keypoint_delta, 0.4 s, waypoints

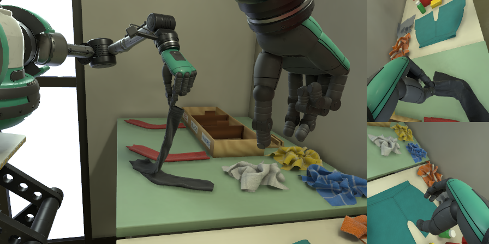R 122 99 339, -1 100 0, 78 0 63, 49, tips 15 15 125, 23 79 126, 6 79 126, -10 40 66, -22 39 59. L -22 154 780, -6 100 6, -62 -9 78, 0, tips 15 -38 125, 18 -51 125, 6 -45 63, -10 -43 56, -22 -42 51. Base. Camera 377, 1 26 97, 100 -4 0

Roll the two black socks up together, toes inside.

R500500500t500500500m500500500r500500500l500499499 L517518490494500502504500498t501487496i501511495m500501500r500500500l500500500 B500500500
